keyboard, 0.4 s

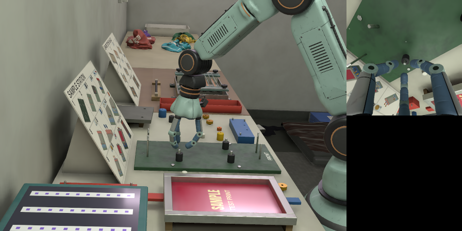R 44 489 1287, -12 99 2, 37 6 -93, 30, tips 0 -23 146, 20 12 146, -20 11 146. Base. Camera 561, 1 30 95, 100 -5 0

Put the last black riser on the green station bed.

> r2
